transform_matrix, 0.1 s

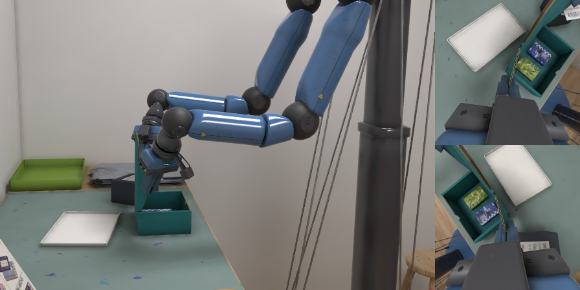R 607 -131 146, 27 49 -83, 87 -49 0, 6. L 603 159 146, 29 -48 -83, -86 -51 0, 5. Base. Camera 684 1647 527, -17 -97 -18, -99 17 2
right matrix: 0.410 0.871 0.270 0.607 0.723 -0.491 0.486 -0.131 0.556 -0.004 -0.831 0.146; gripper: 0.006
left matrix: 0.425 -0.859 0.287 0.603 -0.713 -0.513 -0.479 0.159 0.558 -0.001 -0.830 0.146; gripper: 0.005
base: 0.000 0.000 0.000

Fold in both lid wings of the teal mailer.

right matrix: 0.573 0.714 0.402 0.595 0.594 -0.700 0.397 -0.120 0.565 0.011 -0.825 0.145; gripper: 0.000
left matrix: 0.583 -0.703 0.407 0.592 -0.582 -0.711 -0.394 0.148 0.566 -0.007 -0.824 0.144; gripper: 0.000
